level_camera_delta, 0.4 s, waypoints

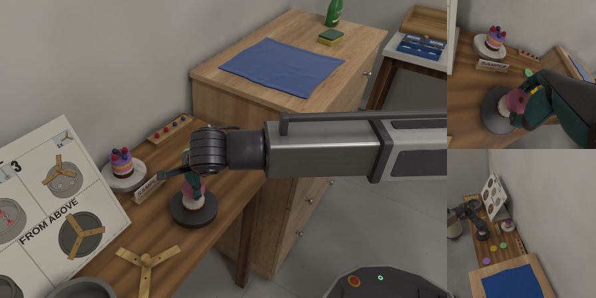R -51 604 562, 3 100 0, -27 1 96, 50, tips 16 16 121, 23 81 123, 6 80 123, -8 29 64, -17 31 56. Base. Camera 1495, 2 65 76, 100 -3 0

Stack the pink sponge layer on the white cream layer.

R500531499500500500485t500511498i500495500m500493499r500500499l501500501 B500500500
